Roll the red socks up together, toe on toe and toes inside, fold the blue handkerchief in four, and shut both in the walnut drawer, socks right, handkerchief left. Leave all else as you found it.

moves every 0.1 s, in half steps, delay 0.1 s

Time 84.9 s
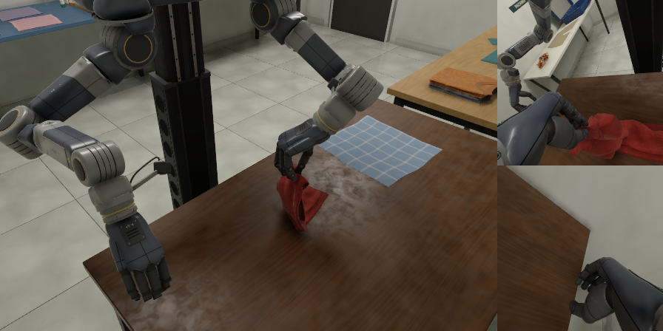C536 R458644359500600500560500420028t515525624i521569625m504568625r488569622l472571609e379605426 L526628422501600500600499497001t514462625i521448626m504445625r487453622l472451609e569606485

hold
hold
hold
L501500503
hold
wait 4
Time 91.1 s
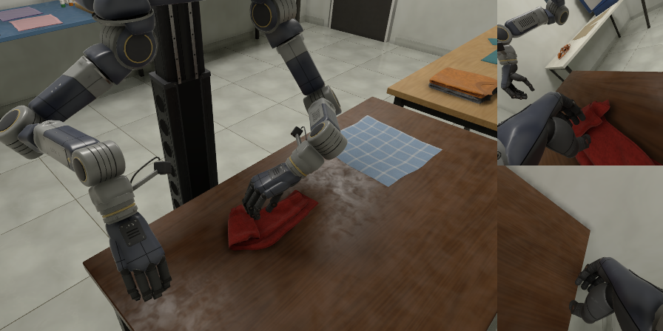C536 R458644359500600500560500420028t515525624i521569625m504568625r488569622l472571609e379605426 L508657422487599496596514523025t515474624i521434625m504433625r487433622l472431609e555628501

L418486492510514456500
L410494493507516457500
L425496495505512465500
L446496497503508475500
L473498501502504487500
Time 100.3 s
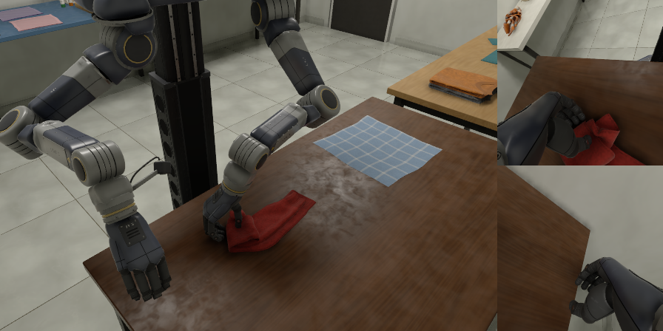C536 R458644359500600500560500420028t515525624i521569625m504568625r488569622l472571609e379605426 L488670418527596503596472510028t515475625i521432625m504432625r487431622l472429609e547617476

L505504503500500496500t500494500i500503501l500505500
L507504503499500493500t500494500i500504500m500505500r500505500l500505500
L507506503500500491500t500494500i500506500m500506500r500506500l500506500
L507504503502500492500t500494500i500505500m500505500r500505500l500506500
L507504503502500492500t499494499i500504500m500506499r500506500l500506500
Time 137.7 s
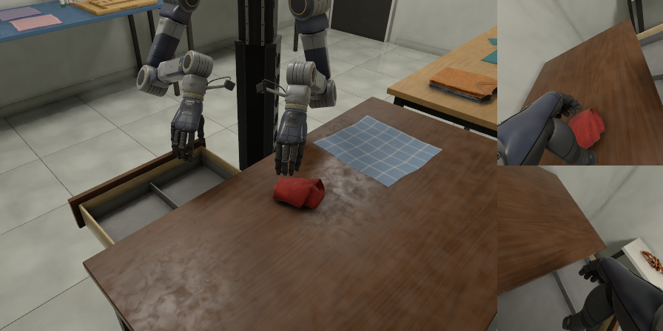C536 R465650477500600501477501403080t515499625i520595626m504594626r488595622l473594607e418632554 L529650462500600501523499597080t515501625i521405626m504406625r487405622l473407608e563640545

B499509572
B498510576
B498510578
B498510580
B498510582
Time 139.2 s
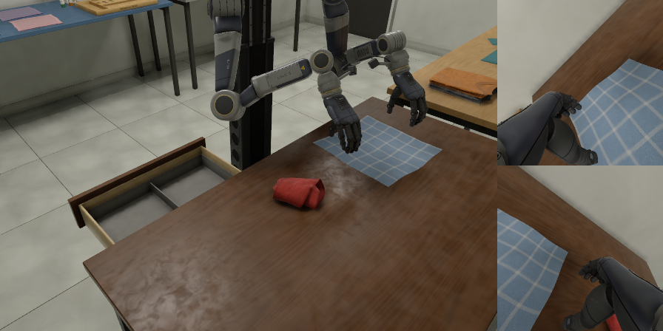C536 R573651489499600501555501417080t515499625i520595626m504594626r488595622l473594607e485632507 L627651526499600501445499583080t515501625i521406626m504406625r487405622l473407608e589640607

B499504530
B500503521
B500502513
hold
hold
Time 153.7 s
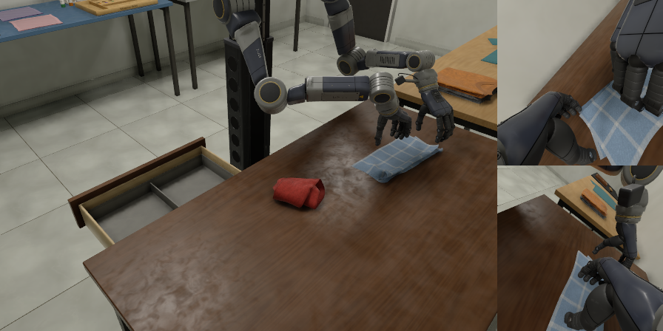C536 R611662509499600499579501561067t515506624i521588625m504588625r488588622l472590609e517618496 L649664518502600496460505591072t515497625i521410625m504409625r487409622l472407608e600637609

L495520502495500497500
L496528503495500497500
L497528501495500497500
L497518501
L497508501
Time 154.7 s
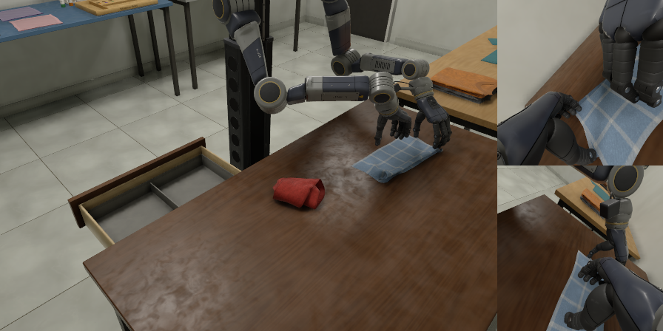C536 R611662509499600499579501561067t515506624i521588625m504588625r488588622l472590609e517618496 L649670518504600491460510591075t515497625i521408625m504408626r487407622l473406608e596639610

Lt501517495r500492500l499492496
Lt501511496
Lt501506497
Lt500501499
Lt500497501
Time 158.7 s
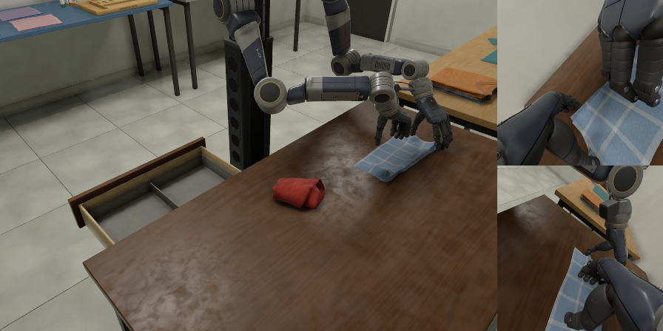C536 R611662508499600499579501561067t515506624i521588625m504588625r488588622l472590609e517618496 L649671518504600491460509591096t516509622i521394624m504394626r487393622l472396602e595639610

hold
hold
hold
Lt498499500
hold
hold
hold
hold
hold
hold
hold
hold
hold
hold
hold
hold
hold
hold
hold
hold
hold
hold
hold
hold
Lt499499500
hold
hold
hold
hold
hold
hold
hold
hold
hold
hold
hold
hold
hold
hold
hold
hold
hold
Lt500499501
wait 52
L499496502500498500500e507498503
L501488503
L505482504504490502500t499501500
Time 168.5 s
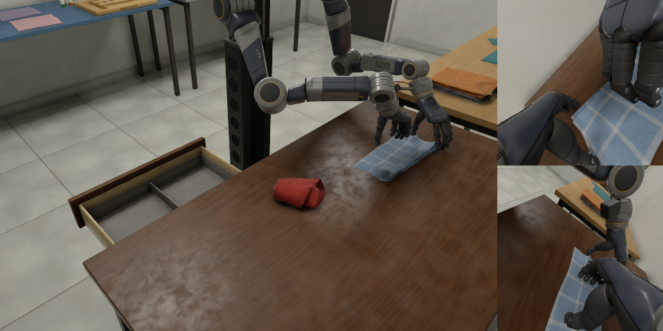C536 R611662508499600499579501561067t515506624i521588625m504588625r488588622l472590609e517618496 L649670519504600492459509591096t516508623i521394624m504394626r487393622l472396602e596638610

L508480506509480504500t499503500
L507484503511480505500t500504500
L505490503509484504500t500503500
L503494504505490503500
L501496503
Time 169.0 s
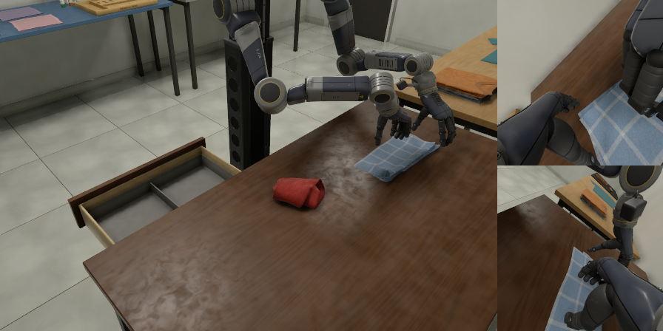C536 R611662508499600499579501561067t515506624i521588625m504588625r488588622l472590609e517618496 L651667520500600500446500584096t515512623i521395624m504394625r487393622l472396602e601637608

hold
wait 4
L496500500
hold
hold
hold
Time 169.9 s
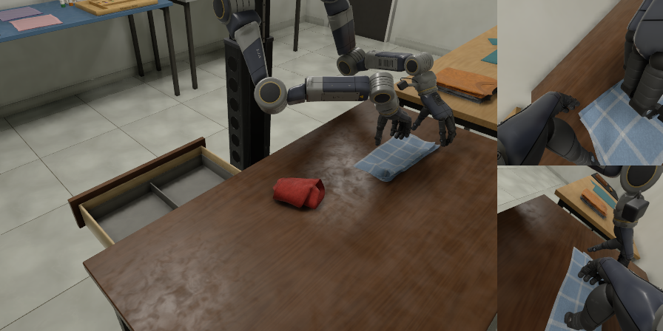C536 R611662508499600499579501561067t515506624i521588625m504588625r488588622l472590609e517618496 L651667520500600500446500584096t515512623i521395624m504394625r487393622l472396602e600637608

Lt501494501i501502500m500511501r500507501l500508504
Li501513503m500513501r499513503l497511506
Li502513503m499513501r497514502l497512505
Li502513502m499510501r497514502l497512504
Li501514501m499509501r499514501l498512504
Li500513501m500509502r500513500l498512503
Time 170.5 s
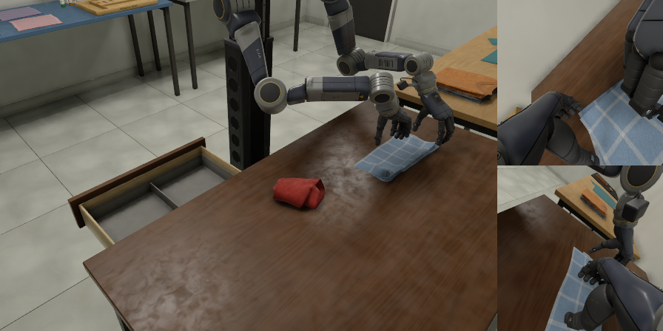C536 R611662508499600499579501561067t515506624i521588625m504588625r488588622l472590609e517618496 L651667520500600500446500584081t516506624i523410627m503410627r484411625l468412609e600637608

Li499512500m500509501r501513499l499512502
Li499511500m500509501r502513498l500511501
Li499511499m500510499r502512498l502510500
Li500510499m501510499r501510499l503509500
Li499510499m501510499r501509499l503507499
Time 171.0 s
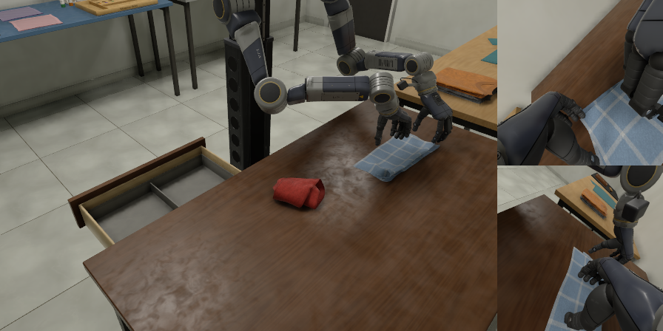C536 R611662508499600499579501561067t515506624i521588625m504588625r488588622l472590609e517618496 L651667520500600500446500584064t516506624i522429627m503425628r486432623l468430612e600637608

Li499509499m501509499r501509499l502505499
Li499509499m500509499l501503499
L498500504m500509499l501504499
L497502505498502499500m500508498l502504499
L495506506496502498500l502503499
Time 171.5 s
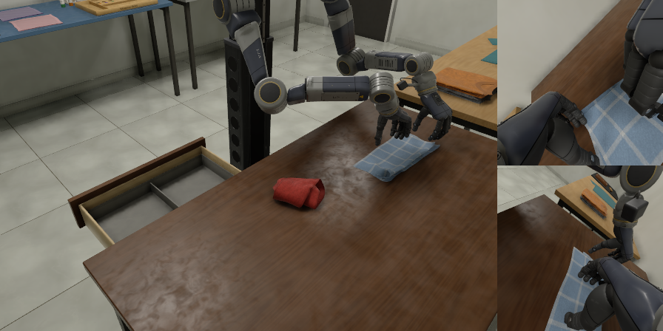C536 R611662508499600499579501561067t515506624i521588625m504588625r488588622l472590609e517618496 L651667520501600500446500584050t516506624i521442626m504439627r487442622l471438610e600637608

L494508508496502498500l501502499
L494506508496502498500
L495504506
hold
hold
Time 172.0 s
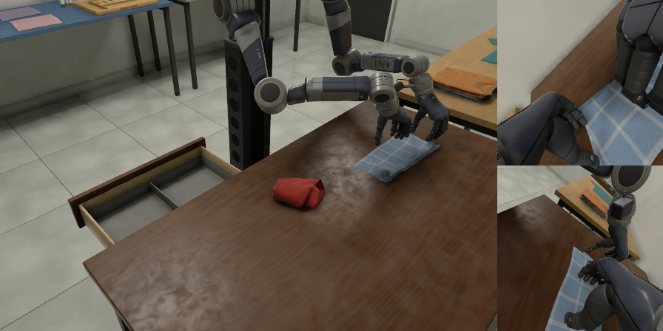C536 R611662509499600499579501561067t515506624i521588625m504588625r488588622l472590609e517618496 L650669522502600497447503585048t516506624i521443626m504443625r487442622l472441609e596638609

hold
L499502502
L499504502
L497508501
L497510501
L497510501
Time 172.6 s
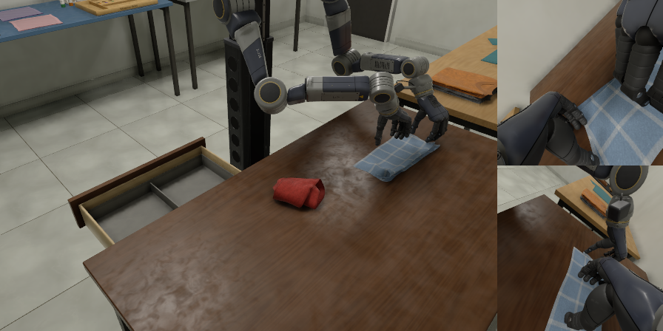C536 R611662509499600499579501561067t515506624i521588625m504588625r488588622l472590609e517618496 L650670522501600497447503585048t516506624i521443626m504443625r487442622l472441609e596639610

L499508502
hold
L499504502502500501500
hold
hold
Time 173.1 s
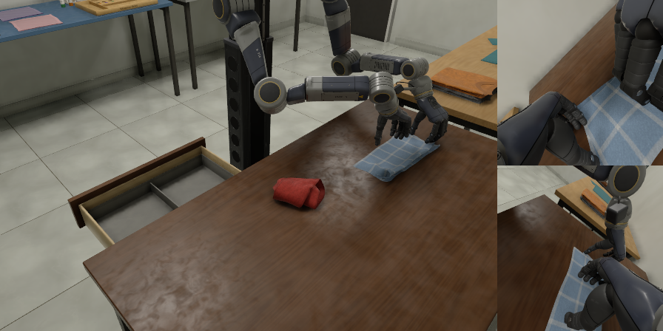C536 R611662508499600499579501561067t515506624i521588625m504588625r488588622l472590609e517618496 L650671521501600497447503585048t516507624i521443626m504443625r487442622l472441609e596639610

Li500494500m500493500r500494499l500493500
Lm501494499r501494499l500489501
Lm501494499r501494499l500488501
Li500494500m500492500r500492500l501488500
Li500493500m500491501r500491501l501490499
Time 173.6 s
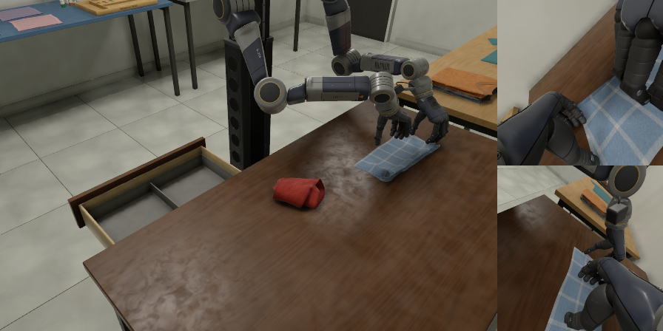C536 R611662509499600499579501561067t515506624i521588625m504588625r488588622l472590609e517618496 L650671522501600497447503585053t516506624i521440625m505436624r488436621l472429610e596639609

Li500493500m500491501r499491501l500492499
Li500491501m500491501r499491500
Li500490501
Li500490501r500496500
Li500491501
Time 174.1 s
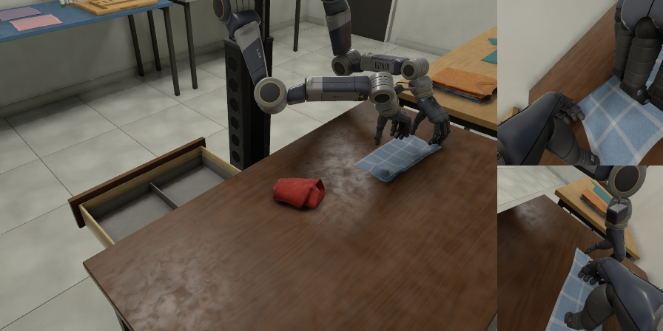C536 R611662509499600499579501561067t515506624i521588625m504588625r488588622l472590609e517618496 L650671522501600498447503585065t516506624i521430625m504423626r487423621l472420609e596638609

hold
hold
hold
Li500487500m500489500r500487500l502497500
Lm500487501l502494499
Li500487500m500488501r500487500l502494499
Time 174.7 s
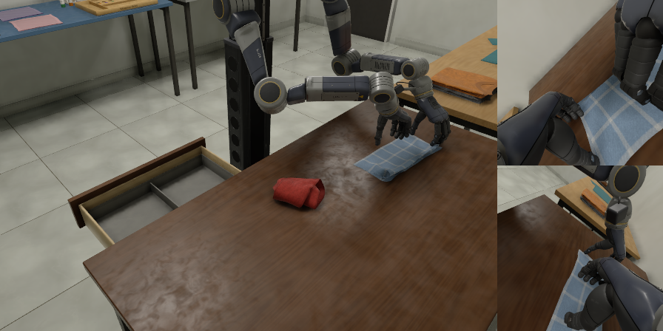C536 R611662509499600499579501561067t515506624i521588625m504588625r488588622l472590609e517618496 L650671522501600497447503585073t516506624i521420626m504417626r487415622l473417609e596639609

Li500492500m500488500r500490499l500495499
Li500494500m499487499r500492500l500496500
Li500495500m499487499l500497500
Lt500500501i500496500m499490498l500496499
L497502501i500496500m500499499l499494498
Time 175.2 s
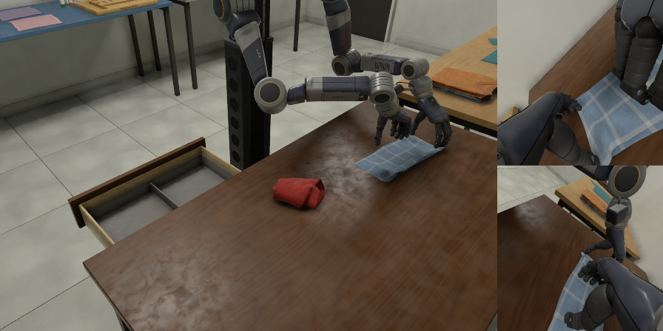C536 R611662508499600499579501561067t515506624i521588625m504588625r488588622l472590609e517618496 L650671522501600498447503585089t516507624i521407626m503398626r487401622l474410608e596638609

Li500496500m501504500
Lt500499500i500496500
Lt500499499m500503501l499498499
Ll499498499
Lt501495499m500501500
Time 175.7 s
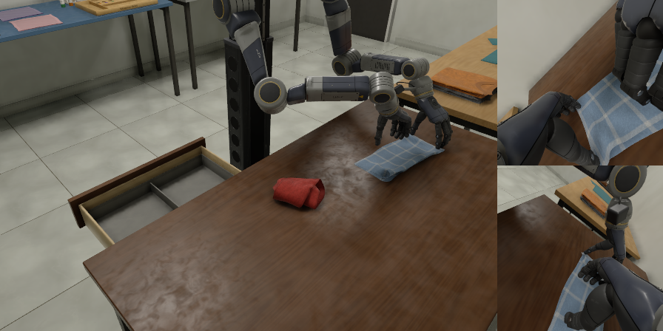C536 R611662509499600499579501561067t515506624i521588625m504588625r488588622l472590609e517618496 L650671522501600498447502585090t516507624i521402626m504401625r487401622l473404606e596638609

Lt500500499l500500501
Lt500500501
Ll500499500
hold
hold
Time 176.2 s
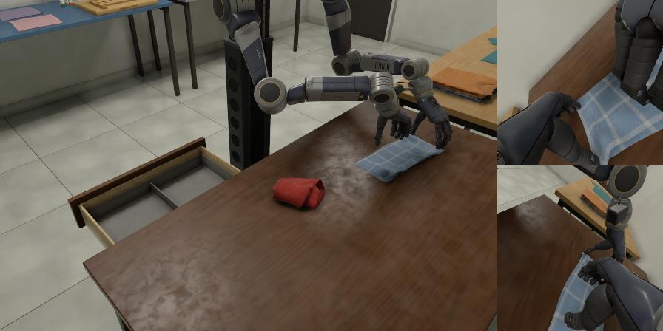C536 R611662508499600499579501561067t515506624i521588625m504588625r488588622l472590609e517618496 L650671521501600498447503585090t516506624i521401626m504401625r487401622l472403606e596638609

hold
Lt499501500
hold
Lt499502499
L496498503
L496488503t500499499
L501474503t501500500
L503464504
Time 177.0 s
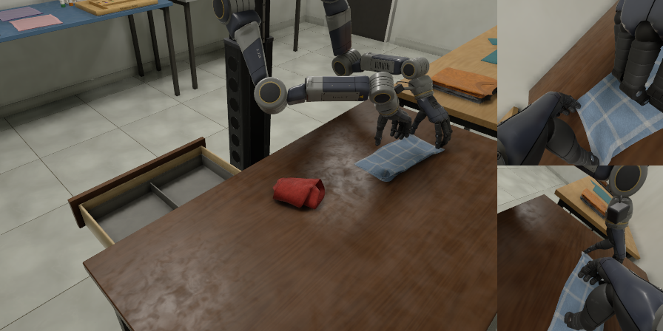C536 R611662508499600499579501561067t515506624i521588625m504588625r488588622l472590609e517618496 L650670522501600498447502585090t515507624i521401626m504401625r487401622l472401605e596638609

L501464503
L501470503
L499484502
hold
hold
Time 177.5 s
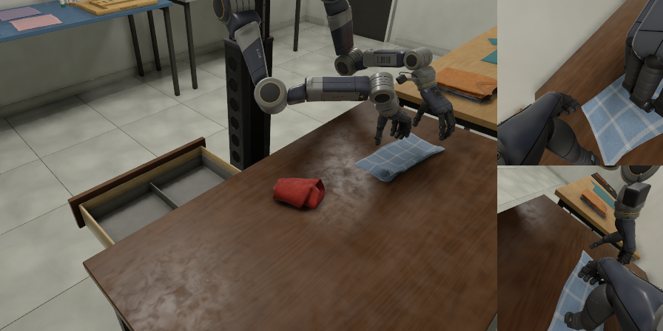C536 R611662509499600499579501561067t515506624i521588625m504588625r488588622l472590609e517618496 L651663522501600497447503585090t516507624i521401626m504401625r487401622l472401605e599638609

L494498495500508500500t499494500i500504500m500505500r500504500l500503501
R499498502 L488496488501520498500t499489500i500508500m500506500r500506500l500504502
R502498501 L481492475501536498500t499491501i500503500m500502500r500506500l500504502
L472490465502548501500t500498500i500501500m500503500r500502500l500506502
R502500501 L469490459502556501500t500496500i500504500m500505500r500504500l500503501e556472484
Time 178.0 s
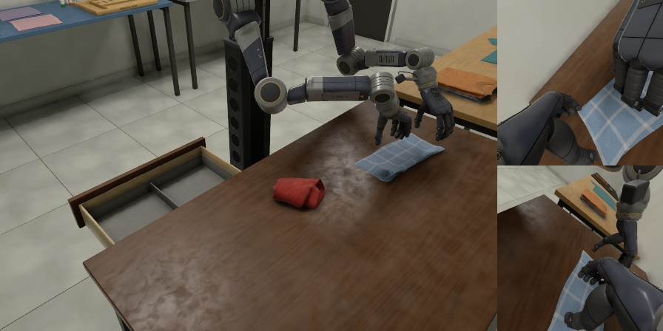C536 R611662509499600499579501561067t515506624i521588625m504588625r488588622l472590609e517618496 L649662519502600498460503592076t515498625i521408626m504406625r487406622l472405607e602636608

R504500502 L468488456500560500500t500497500i500504500m500505500r500504500l500503501
R504498502500502500500 L467488458500560500500i500504500m500504500r500504500
R504498502 L465490457500560500500t500494500i500502500
L468494456501560498500t501482499i500508500m500505500
R502498501 L468498456501560498500t500498500i500501500m500502500
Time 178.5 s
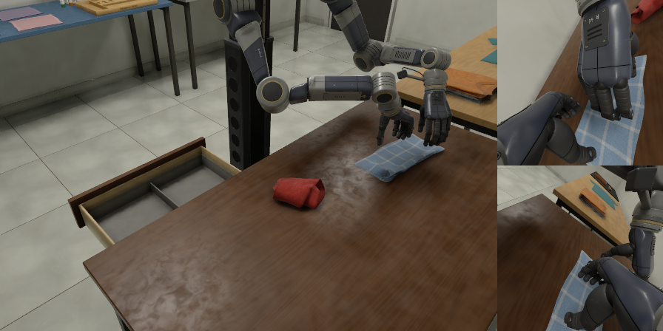C536 R613662509499600499580501561067t515506624i521588625m504588625r488588622l472590609e518618497 L640660508500600499515501599067t515494625i521411626m504412625r487411622l472410609e615628601

R502498501 L467502458502560501500t500506500m500499500
R502500501 L467504458502558501500m500498500
R502500501 L467504458500556500500
R502498501500502500500 L470504461500554500500
R501498503 L478502472500540500500
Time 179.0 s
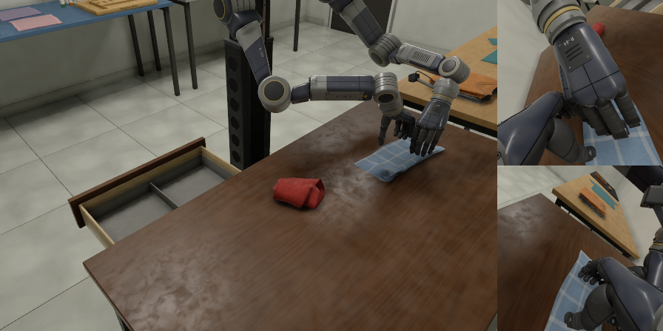C536 R614662509499600499580501561067t515506624i521588625m504588625r488588622l472590609e519617497 L632661496500600500565500576066t515494625i521413626m504412625r487411622l472410609e623616584

L484500483500526500500
L492500494
L496500500499504497500
hold
hold
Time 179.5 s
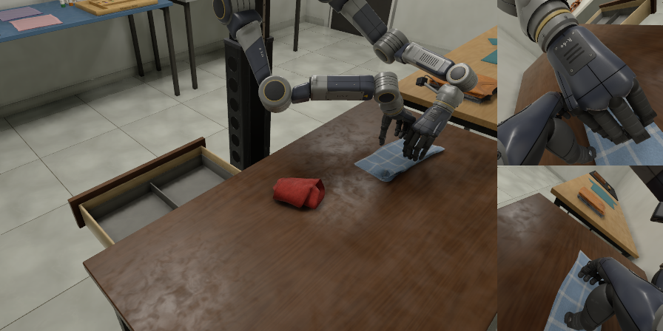C536 R614662509499600499580501560067t515506624i521588625m504588625r488588622l472590609e519617497 L628662491501600500580499560067t515494625i521413626m504412625r487411622l472410609e622610574

hold
hold
R499506502t500507500i500495500m500495500r500496500l500494500 L499506502t500496500i500504500m500505500r500504500l500506500
R499514502 L499514502
R501524503501502498500i500495500m500495500r500496500l500495500 L498524499500502500500i500504500m500505500r500505500l500506500
R502530501t500505500i500495500m500495500r500495500l500495500 L498530499t500497500i500504500m500505500r500505500l500506500
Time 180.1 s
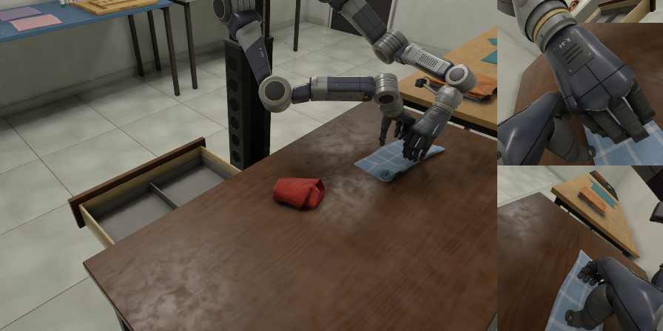C536 R615663509499600499580501560059t515511624i521584625m504584625r488585622l472585609e520617497 L629663491501600500580499560061t515492625i521415626m504416625r487414622l472415609e622610574

R500532500500502500500t500504500i500495500m500495500r500495500l500494500 L498532499500502500500t500497500i500504500m500505500r500505500l500506500
R500528500t500504500i500495500m500495500r500495500l500494500 L497530501500502500500t500497500i500504500m500505500r500505500l500506500
R499520502t499504500i500495500m500495500r500495500l500494500 L496520500t500496500i500505500m500505500r500505500l500506500
R498510504500502500500i500495500m500495500r500495500l500494500 L497508501t500496500i500505500m500505500r500505500l500506500
Rt500504500i500495500m500495500r500495500l500494500 L499506502t500496500i500505500m500505500r500505500l500506500
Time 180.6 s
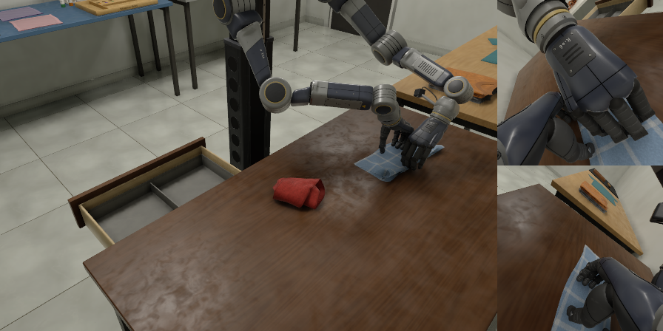C536 R615671509499600500581501559045t515517624i521577625m504577625r488578622l472577609e520619499 L628671490501600500581499558050t515488625i521421626m504423625r487421622l472424609e620610571

R497504501i500495500m500495500r500494500l500495500 Lt500496500i500506500m500505500r500506500l500506500
Rt500504500i500495500m500495500r500494500l500495500 Lt500495500m500505500r500506500l500505500
R498504499t500504500i500495500m500495500r500494500l500495500 Lt499494500i500506500m500505500r500506500l500505500
Rt500504500i500495500m500495500r500494500l501495500 L500506504t499494500i500506500m500505500r500506500l501505500
Rt500504500i500495500m500495500r500494500l501495500 Lt500494500i500506500m500505500r500506500l501505500
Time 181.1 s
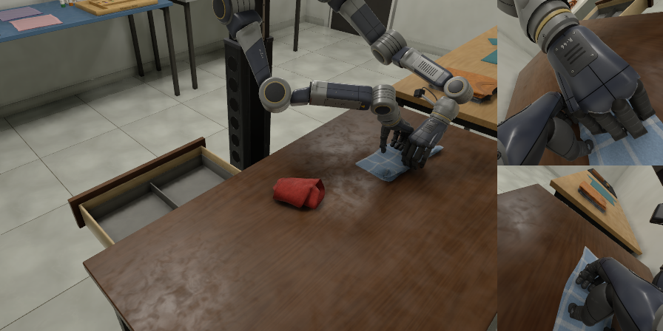C536 R616671509500600500581500558034t515521624i521571625m504570625r488569622l472568609e520620500 L628671490500600500581500558039t515482625i521426626m504431625r487430622l472433609e620610571

Rt500504500i500495500m500495500r500494500l500495500 Lt500494500i500506500m500505500r500506500l500505500
Rt500504500i500495500m500495500r500494500l500495500 Lt500493500i500507500m500505500r500506500l500504500
Rt500504500i500495500m500495500r500494500l500495500 Lt500493500i500507500m500505500r500506500l500505500
Rt500505500i500495500m500495500r500494499l500495500 Lt500493500i500507500m500505500r500506500l500505500
Rt500505500i500495500m500495500r500494499l500495500 Lt500493499i500508499m500505499r500506500l500505500
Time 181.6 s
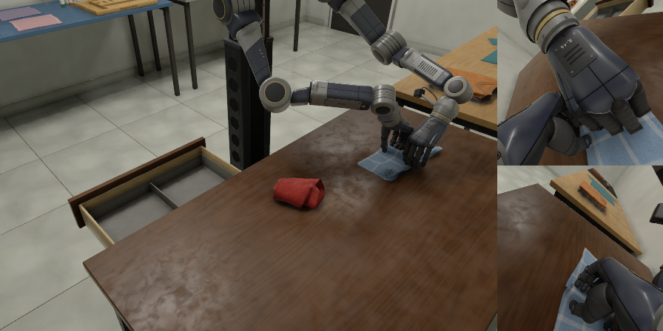C536 R616671509500600500581500558022t515526624i521564625m504562625r488560622l472560609e520619500 L628671490500600500581500558023t515474625i521434626m504439626r487440622l472440609e620610571

Rt500505500i500495500m500495500r500494500l500495500 Lt500492499i500508499m500505500r500506500l500505500
Rt500505500i500495500m500495500l500495500 Lt500493499i500508499m500505500r500506499l500505500
Rt500505500i500495500m500495500r500495500l500495500 Lt500494500i500506500m500504500r500506499l500505500
Rt500506500i500495500m500494500r500495500l500495500 Lt500495500i500506500m500505500r500506500l500504500
Rt500506500i500494500m500494500r500495500 Lt500494500i500506500m500506500
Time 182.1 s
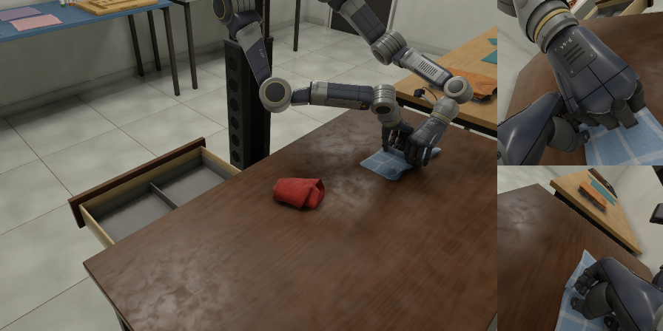C536 R616671509500600500581501558009t515532625i521557626m504555626r488552622l472552609e520619500 L628671490501600500581499558007t515467625i521443626m504445626r487449621l472448609e620610571

Rt500506500i500494500m500494500 Lt500497499i500508498
Rt500507500i500493499 Lt500495499i500505499m500502499
Rt500508499i500493498m500496499 Lt500489497i500507498m500503498
Rt501509498m500496498 Lt501485496i499508497m500504498
R496504500t501513496i500491497m500495498 L498504504t501483495i499509497m500505498
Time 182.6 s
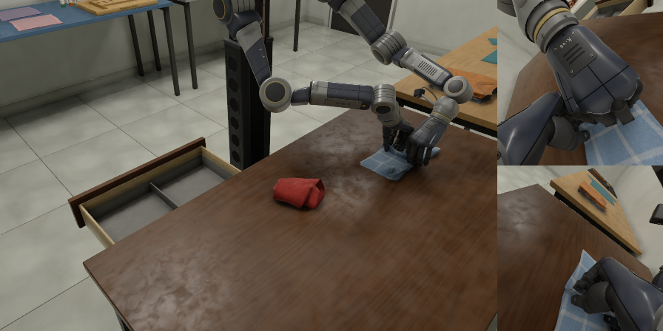C536 R616671509500600500581500558001t515536626i521553626m504550627r488547622l472549609e520619500 L628671490501600500581499558004t515466625i521447627m504448626r487453622l472451609e620610571

R496498500t502518494i499489496m501493497 L499498502
R496480500 L499480502
R496464500e500488487 L498464504t501484495i499510496
R497460501e501486485 L496460503
R497468501 L496468503e511488501
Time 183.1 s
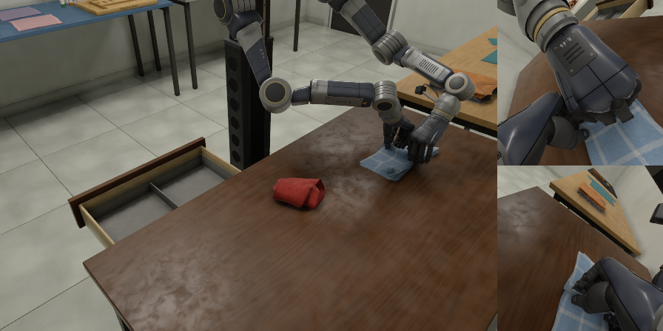C536 R615667509499600500581501558000t515536626i521551626m504550627r488547622l472549609e520619498 L629667490501600501581499558001t515464625i521447626m504450626r487453622l472451609e621610572

R499482502 L498482504
Rm500493496 L499492502
hold
hold
hold
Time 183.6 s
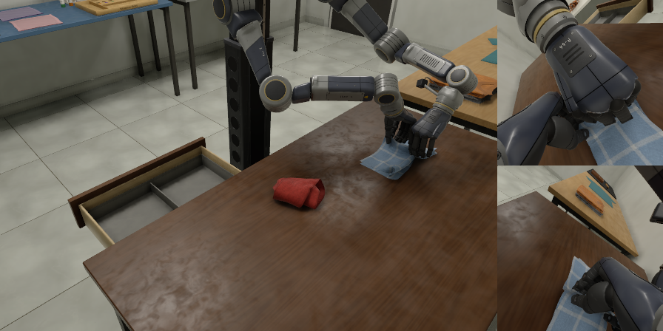C536 R616663509499600500581501558000t515536626i521552626m504550627r488547622l472549609e520617497 L628663490501600501581499558001t515464625i521447626m504449626r487453622l472451609e622609573

R497490501 L497490501
R497478501 L499478502
R497460501 L499460502
R497446501 L496446503
R497432501 L496432503
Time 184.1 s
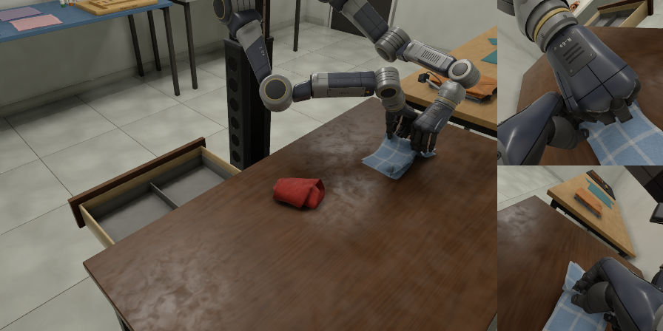C536 R615657509499600499581501558000t515536626i521552626m504550627r488547622l472549609e520616496 L629657490501600500581499558001t515464625i521446626m504449626r487453622l472451609e623608574

R498424504 L497422501
R499418502 L497418501
R496420503 L496422503500502500500
R491428509501504498500e504474482 L489428508500504500500e515472496
R484438519502508496500 L479436517500508500500e515478501
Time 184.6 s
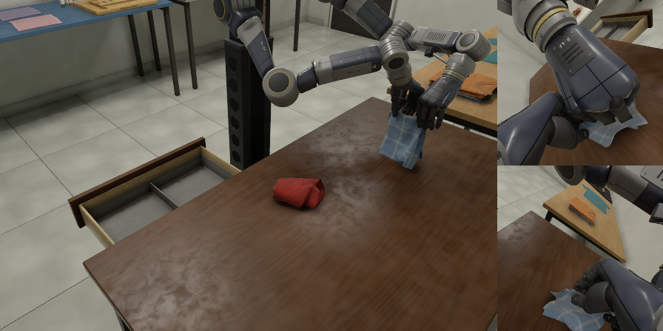C536 R615635510500600500582500557000t515536626i521552626m504550627r488547622l472549609e523608491 L628635491501600500582499557001t515464625i521446626m504449626r487453622l472451609e628602573

R474450532503514495500 L465450528501514498500
R466462544504518491500 L454462536502520496500
R458472551505524489500 L444472544504524497500
R456478555505526489500 L440478547503526499500
R460482552506524492500 L444482544503524499500
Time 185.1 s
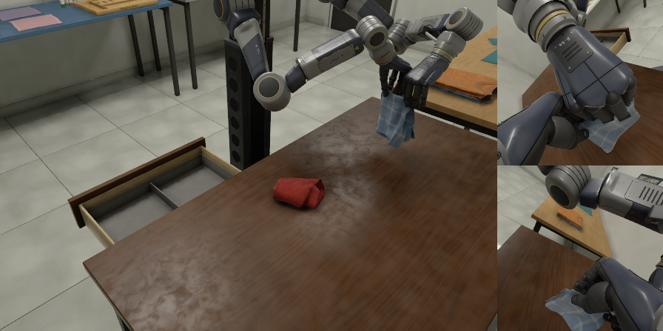C536 R606625521508600502591491541000t515536626i521552626m504550627r488547622l472549609e515615492 L616625501503600501591496541001t515464625i521447626m504449626r487453622l472451609e629603576

R466484544505520494500 L453484538502520496500
R476488533503514495500 L467488527501514498500e506498507
R483494521502508496500 L479492517502508501500e508492506
L489496508502504501500e505494503
R496498503
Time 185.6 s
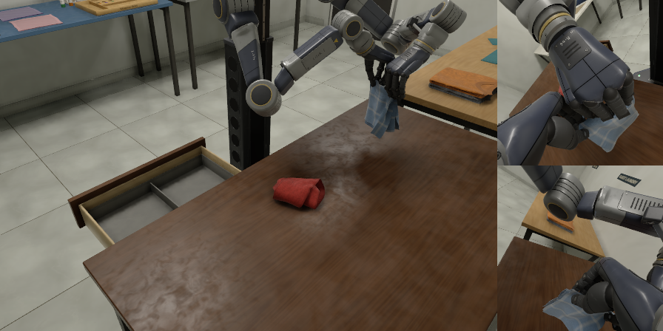C536 R601622529513599504594486530000t514536626i521552626m504550627r488547622l472549609e511619495 L608622507505600501595495530001t515464625i521446626m504449626r487453622l472451609e629604578

R499498502
hold
hold
hold
hold
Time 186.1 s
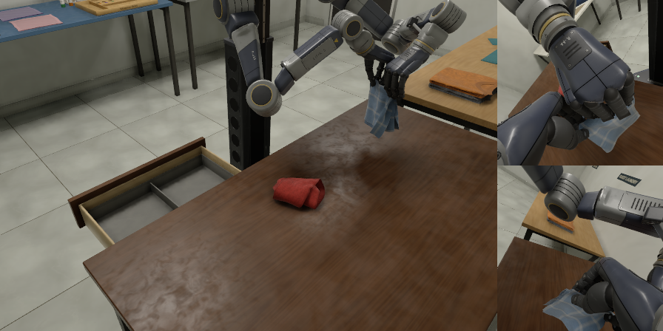C536 R601622529513599504594486530000t514536626i521552626m504550627r488547622l472549609e511619495 L608622507505600502595495530001t515464625i521446626m504449626r487453622l472451609e630604578

hold
hold
B500499495
B500498487
B500497478
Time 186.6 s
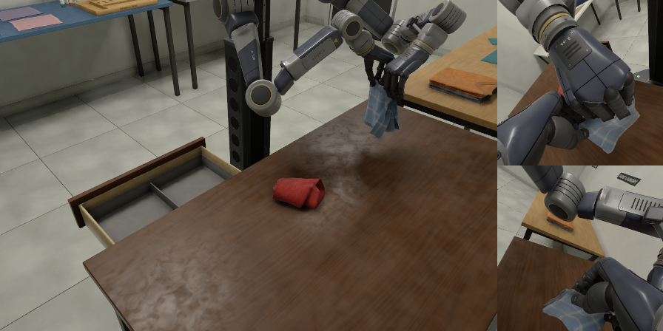C536 R600622528513599504595486528000t514536626i521552626m504550627r488547622l472549609e509619495 L607622506505600501596495528001t515464625i521446626m504449626r487453622l472451609e629604576

B500496470
B501494461
B501493453
B500492446
B500492439
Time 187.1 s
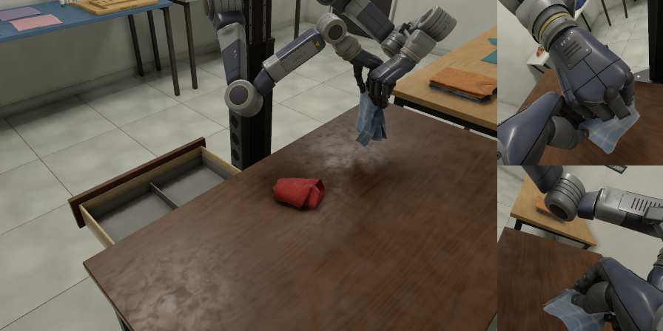C536 R588622515513599502598486515000t514536626i521552626m504550627r488547622l472549609e497619495 L592622493505600501599495515001t515464625i521446626m504449626r487453622l472451609e625604562

B500491433
B500490428
B500489425
B501489422
B500488420
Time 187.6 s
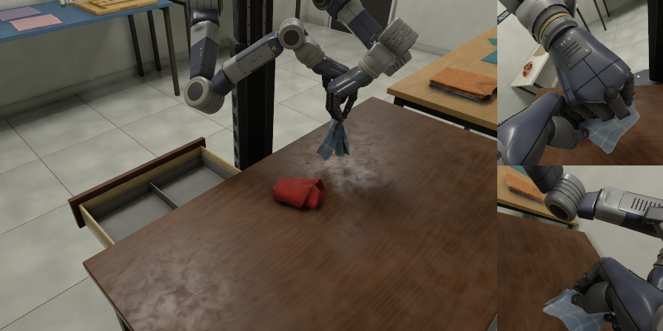C536 R561622496514599498598486489000t514536626i521552626m504550627r488547622l472549609e468619500 L558622474505600500599495488001t515464625i521446626m504449626r487453622l472451609e609604533

B500488418
B500488418
B500489420
B500489422
B500489425
